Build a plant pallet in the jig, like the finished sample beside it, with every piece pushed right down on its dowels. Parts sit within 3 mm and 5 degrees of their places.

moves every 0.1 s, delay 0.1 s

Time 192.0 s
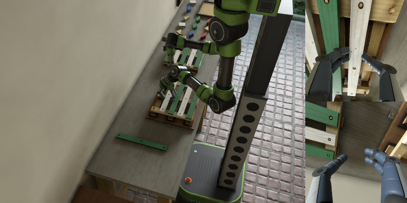C544 R526818667500600500507500400042t500470646i512529647m488529646e610757625 L520826587504600500405504531025t500520644i512478646m488478646e581756510

hold
L501501500t500479492i500520493m500520493
L501499500t500494498i500506498m500506498
Lt500501500i500499500m500499500
L501499499t500502500i500498500m500498500
Lt500503500i500498500m500497500
L501496498t500500499i500501500m500501500
L498486490500494501500t500504500i500496500m500497500
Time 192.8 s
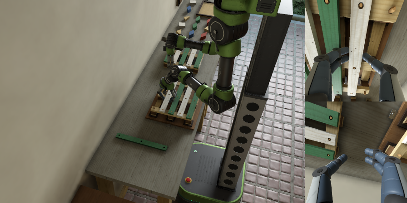C544 R526818667500600500507500400042t500470646i512529647m488529646e610757625 L520826587504600500405504531031t500524644i512475646m488475646e582756510

L493476479500487501500t500505501m500497500
L485476460500475501500
L479483442500465501500t500503501m500498500
L474491430499458501500
L472496425499456501500
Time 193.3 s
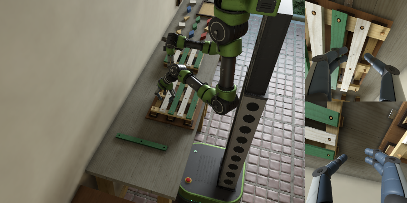C544 R526818667500600500507500400042t500470646i512529647m488529646e611757625 L516819577503600501401503510040t500529645i512472646m488472646e585755507

L471498424499455501500t500501500
L471499423499454501500
L471500423498454502500
L471500423498454501500
L471503423497454501500
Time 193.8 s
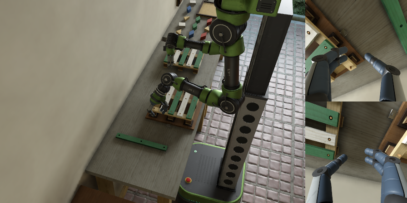C544 R526818667500600500507500400042t500470646i512529647m488529646e610757625 L505818547502600503414503450041t500530645i512471646m488472646e593754510

L471506425498455501500
L475513433498459501500
L479519445498464500500
L487518464498476500500
L493512482498487500500
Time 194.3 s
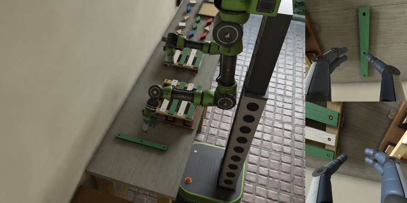C544 R526818667500600500507500400042t500470646i512529647m488529646e611757625 L494822519500600502457501410041t500530645i512471646m488472646e586756519

L499506493
hold
hold
hold
hold
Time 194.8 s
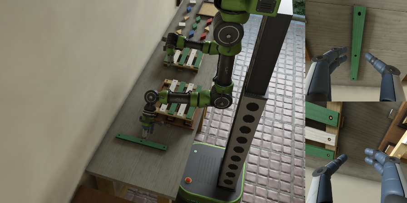C544 R526818667500600500507500400042t500470646i512529647m488529646e611757625 L492825514500600500468500405041t500530645i512471646m488472646e583756520

L501512499
L502524499500499500500
L503535498
L502538499
L502534499
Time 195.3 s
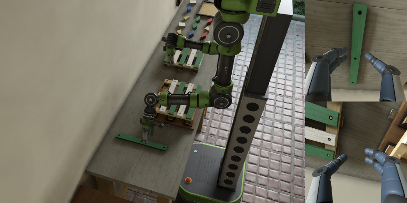C544 R526818667500600500507500400042t500470646i512529647m488529646e611757625 L492831514500600500468500405041t500530645i512471646m488472646e582757520

L501526500t500496500i500504500m500503500
L501516500t500489500i500512500m500511500
L501509500t500494500i500504500m500505500
Lt500492498i500507499m500507499
Lt500480492i500515495m500514495
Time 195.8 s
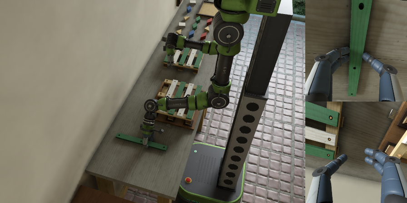C544 R526818667500600500507500400042t500470646i512529647m488529646e611757625 L492841514500600500468500405030t500524645i512477647m488477646e579757520

Lt500469484i500524490m500524490
Lt500470484i500525490m500525490
Li500526490m500526490
Lt500471486
L501493499500501500500
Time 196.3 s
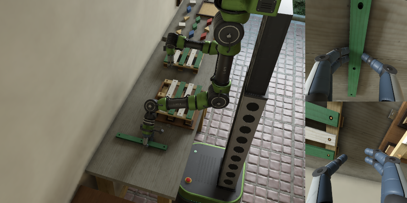C544 R526818667500600500507500400042t500470646i512529647m488529646e610757626 L493841514500600500468500405025t500520643i512478646m488478646e579757520

L501476499500504500500
L502456505500512500500
L505440516500523500500
L509441534500533500500
L513454552501539500500
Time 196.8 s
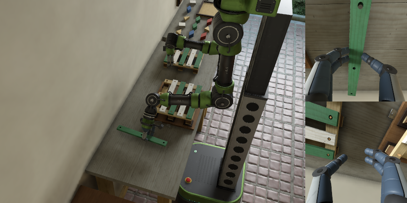C544 R526818667500600500507500400042t500470646i512529647m488529646e611757625 L493828516500600500454500411025t500520643i512478646m488478646e584756520

L516471567501541500500
L517486575502541500500
L517494579502541499500
L517499580502541499500
L517500580501541499500
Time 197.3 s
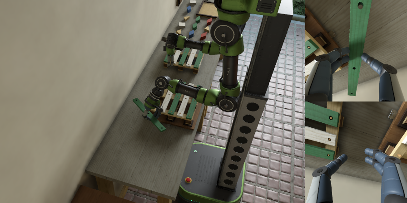C544 R526818667500600500507500400042t500470646i512529647m488529646e610757625 L499818543501600501414501449025t500520643i512478646m488478646e590755514

L518500580501541499500
L518500580501542499500
L518500581502542498500
L517502575502539498500
L514505566502533499500
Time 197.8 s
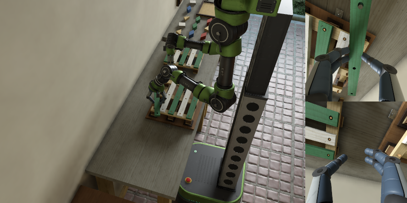C544 R526818667500600500507500400042t500470646i512529647m488529646e611757625 L505818576503600499400503505025t500520643i512478646m488478646e583756513

L511507548502524499500
L507507528501514500500t500472487i500527489m500527489
hold
L501502503501502500500
hold
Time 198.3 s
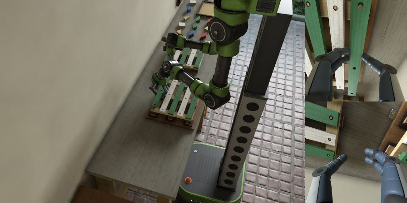C544 R526818667500600500507500400042t500470646i512529647m488529646e611757625 L508821591503600499405503531025t500520643i512478646m488478646e577757518

hold
hold
L501501500
L500503501501500499500
L500505502501501499500
L499506502
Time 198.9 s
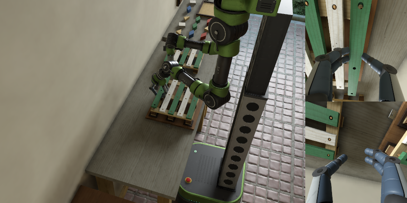C544 R526818667500600500507500400042t500470646i512529647m488529646e611757625 L508821591504600500405504531025t500520643i512478646m488478646e577757518

L500506501
L500507500
L501507499
L501507499
L501508499
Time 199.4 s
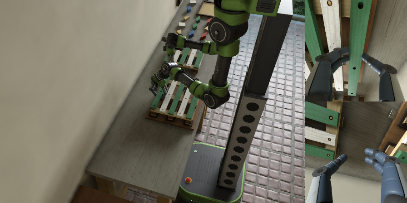C544 R526818667500600500507500400042t500470646i512529647m488529646e611757625 L508824592505600501405504532025t500520643i512478646m488478646e576757519

L501511499
L500500499
L501499499t500471485i500526490m500525490
hold
hold
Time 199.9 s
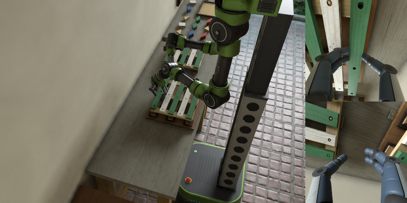C544 R527818667500600500507500400042t500470646i512529647m488529646e611757625 L508824592504600501405504532025t500520643i512478646m488478646e576757519

hold
hold
hold
L501499499
L501498499
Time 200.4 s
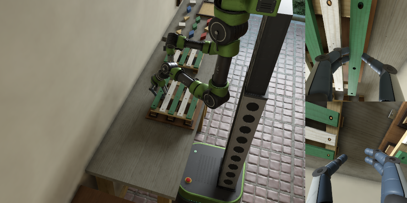C544 R526818667500600500507500400042t500470646i512529647m488529646e611757625 L508823592505600501405504532025t500520643i512478646m488478646e576757519

L501498498
hold
L501501498
L501504499
L501506499
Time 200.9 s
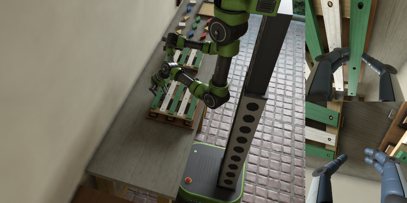C544 R526818667500600500507500400042t500470646i512529647m488529646e611757625 L508823592505600501405504532025t500520643i512478646m488478646e576757519

L501507499
L501507500
L501508500
L501506500
hold
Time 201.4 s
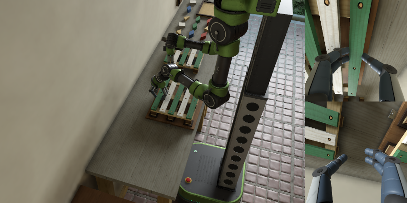C544 R526818667500600500507500400042t500470646i512529647m488529646e611757625 L508826591505600501405504532025t500520643i512478646m488478646e576757519

L502503500
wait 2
L502501500t500475489i500523492m500522492
L502500500t500489496i500510497m500510497
Lt500501500i500499500m500499500
L502500500t500502500i500498500m500498500
L502499500t500502500i500498500m500498500
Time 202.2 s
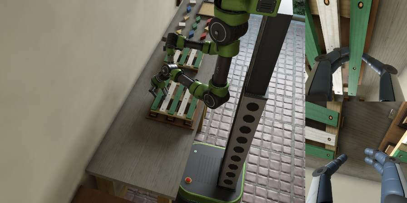C544 R526818667500600500507500400042t500470646i512529647m488529646e610757625 L508826591505600501405504532028t500522643i512477646m488477646e576757519

L502495499t500499500i500500499m500500499
L502478496500497500500t500503500i500497500m500497500
L501460489500493500500t500515501i500487501m500487501
L501449470500487501500t500517501m500487501
L500451448500482502500t500511501
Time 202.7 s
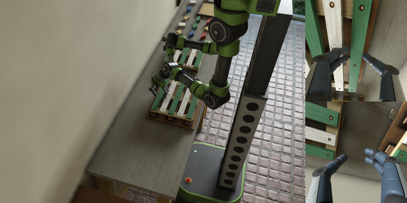C544 R526818667500600500507500400042t500470646i512529647m488529646e611757625 L508821591505600501405504530039t500528644i512472646m488472646e577757518

L501464428499478502500
L501478416499477502500i500498500
L501490411499476501500
L501496410499477502500
L501499417498478502500
